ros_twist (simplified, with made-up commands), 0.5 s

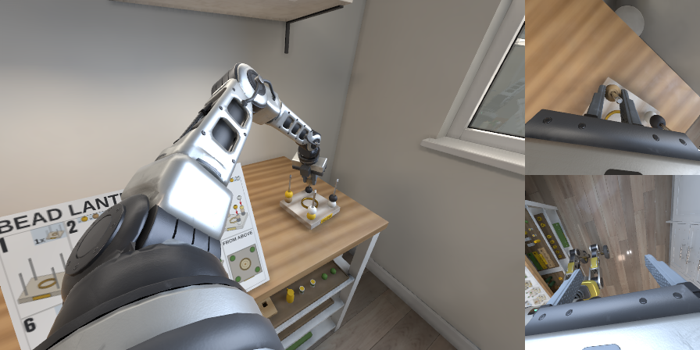R 305 -351 446, 0 0 -100, 0 -100 0, 110. L 541 548 84, 35 20 -92, 49 -87 0, 26. Base. Head 62 30. Camera 83 80 466, 41 77 -50, 88 -47 0

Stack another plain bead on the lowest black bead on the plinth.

right_twist: {linear: {x: 0.000, y: 0.000, z: 0.000}, angular: {x: 0.00, y: 0.00, z: 0.00}}
right_gripper: {position: 0.110}
left_twist: {linear: {x: 0.000, y: 0.000, z: -0.024}, angular: {x: 0.00, y: 0.00, z: 0.00}}
left_gripper: {position: 0.012}
cmd_vel: {linear: {x: 0.000, y: 0.000}, angular: {z: 0.000}}
head: {pan: 0.00, tilt: 0.00}
